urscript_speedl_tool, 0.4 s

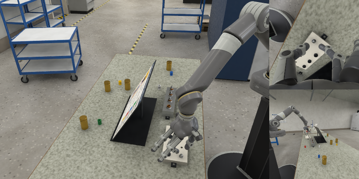R 197 774 733, 0 100 0, -92 0 -38, 30, tips 0 -28 175, 30 124 157, 0 26 178, -30 125 157. Base. Camera 854, -1 54 84, 100 2 0

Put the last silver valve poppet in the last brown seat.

speedl(in_tool([0.000, 0.001, 0.058, 0.00, 0.00, 0.00]), a=5)
rq_move(204)
set_thumb([0.000, 0.000, 0.000])
set_index([0.000, 0.000, 0.000])
set_middle([0.000, 0.000, 0.000])
set_ring([0.000, 0.000, 0.000])
set_base([0.000, 0.000, 0.000])
